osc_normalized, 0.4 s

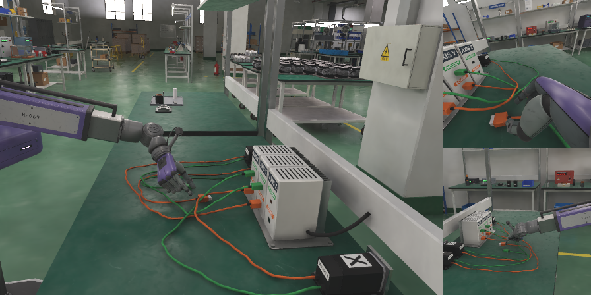R 686 177 45, 70 12 -71, 16 -99 0, 17, tips 15 23 122, 15 72 123, 6 36 87, -9 32 78, -18 32 70. Base. Camera 996 -693 499, -23 92 -32, 97 25 4

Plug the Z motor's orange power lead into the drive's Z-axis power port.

[0.101, 0.077, -0.159, -0.001, -0.001, -0.062, 0.64, 0.000, 0.000, 0.000, 0.000, 0.000, 0.000, 0.000, 0.000, 0.000, 0.000, 0.000, 0.000, 0.000, 0.000, 0.000, 0.000, 0.000, 0.000]
